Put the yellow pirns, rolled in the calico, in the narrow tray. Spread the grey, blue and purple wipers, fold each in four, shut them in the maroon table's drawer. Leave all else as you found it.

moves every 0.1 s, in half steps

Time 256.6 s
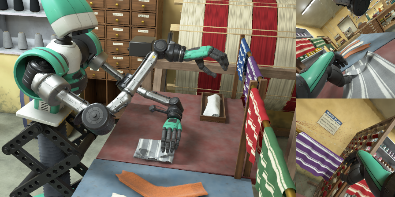C523 R566588522570570487569429487032t515524624i521570625m504570625r487571622l473573610e462625491 L523670522489584447515554582038t515480624i521427626m504427625r487426622l473424609e481645631

L495498482
L495498482502500499500
L492496481504500498500
L491494482505500497500
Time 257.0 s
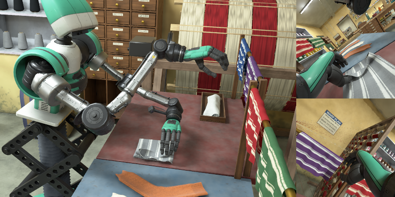C523 R566588522570570487569429487032t515524624i521570625m504570625r487571622l473573610e462625491 L522670518490585448516553583038t515480624i521427626m504427625r487426622l473424609e482644628

L489492483508500498500
L490492485508500498500
L490494485508500498500
L490494485508498498500
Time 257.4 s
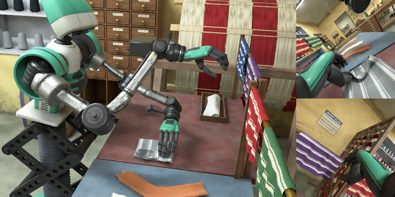C523 R566588522570570487569429487032t515524624i521570625m504570625r487571622l473573610e462625491 L520669515491588453516548586038t515480624i521427626m504427625r487426622l473424609e483642626

L489496483510498497500e510482493
L487500484511500499500e510482490
L488502486509500500500
L488504486508500498500
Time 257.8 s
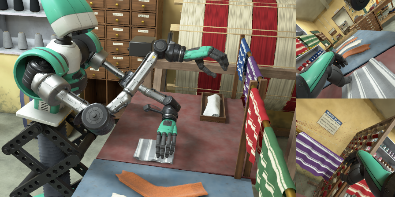C523 R566588522570570487569429487032t515524624i521570625m504570625r487571622l473573610e462625491 L518670512492591459516542589038t515480624i521427626m504427625r487426622l473424609e484639624

L488502486508500498500
L486502487508500498500
L484504491506500499500
L481504494506500499500
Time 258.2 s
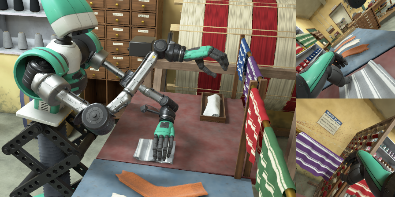C523 R566588522570570487569429487032t515524624i521570625m504570625r487571622l473573610e462625491 L515670510493593463517537591038t515480624i521427626m504427625r487426622l473424609e485638622

L481504499
L482502500504500498500
L485502501
L487500500502500499500
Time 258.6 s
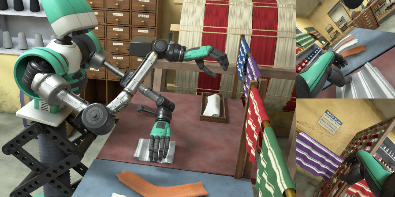C523 R566588522570570487569429487032t515524624i521570625m504570625r487571622l473573610e462625491 L511671510494594465517535592038t515480624i521427626m504427625r487426622l473424609e485638623

L492502502503500501500
L494502501
hold
hold
hold
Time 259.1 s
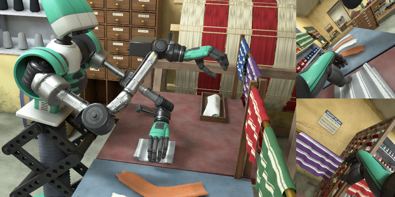C523 R566588522570570487569429487032t515524624i521570625m504570625r487571622l473573610e462625491 L510671510494594466517534592038t515480624i521427626m504427625r487426622l473424609e485638624

L500494500
L500490500
L500480500
L502472504
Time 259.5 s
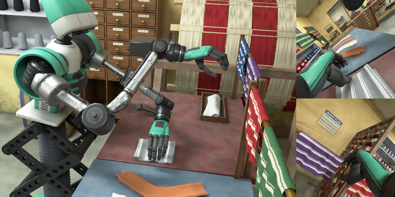C523 R566588522570570487569429487032t515524624i521570625m504570625r487571622l473573610e462625491 L510669510494594466517534592038t515480624i521427626m504427625r487426622l473424609e485637624

L509458520499496498500
L515450542497488499500
L526454574496480500500e510492587
L534464598491474500500
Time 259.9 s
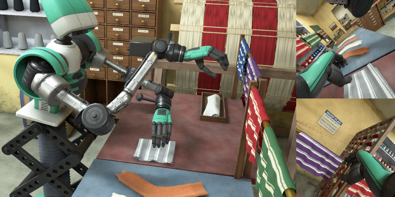C523 R566588522570570487569429487032t515524624i521570625m504570625r487571622l473573610e462625491 L515660521498593464508536593038t515480624i521427626m504427625r487426622l473424609e488636634

L541472610491470500500
L541474610491470500500
L541472610493470499500
L541472610493470499500
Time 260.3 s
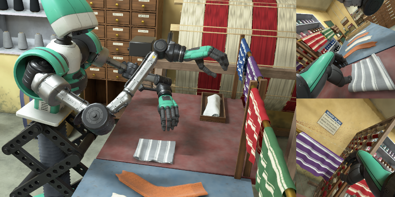C523 R566588522570570487569429487032t515524624i521570625m504570625r487571622l473573610e462625491 L523654543507591458488542590038t515480624i521427626m504427625r487426622l473424609e484636657

L541470607493468499500e467482595
L542466600493468499500e467476586
L543462586492466498500
L542458570491466496500
